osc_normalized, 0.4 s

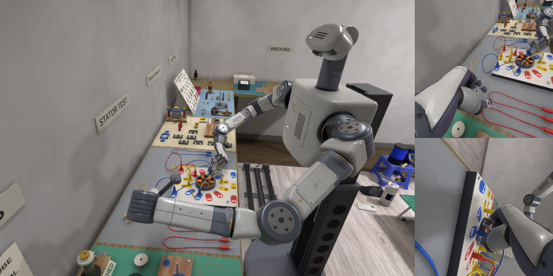R 423 -154 45, 65 45 -61, -58 82 -2, 5, tips 17 33 124, 16 60 125, 7 45 63, -11 43 56, -22 42 51. L 612 198 157, -43 -25 -87, -51 86 0, 8, tips 15 -30 125, 15 -63 125, 6 -43 74, -10 -40 66, -22 -39 60. Base. Camera 550 777 744, -9 -87 -48, -100 9 3

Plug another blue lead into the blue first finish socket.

[0.016, 0.015, 0.052, -0.059, 0.113, 0.000, 0.88, -0.008, 0.004, 0.000, 0.000, 0.000, 0.000, 0.000, 0.000, 0.013, 0.008, -0.013, 0.019, 0.000, 0.000, 0.000, 0.000, 0.000, 0.000, 0.000, 0.000, 0.000, 0.83, 0.000, 0.000, 0.000, 0.000, 0.000, 0.000, 0.000, 0.000, 0.000, 0.000, 0.000, 0.000, 0.000, 0.000, 0.000, 0.000, 0.000, 0.000]
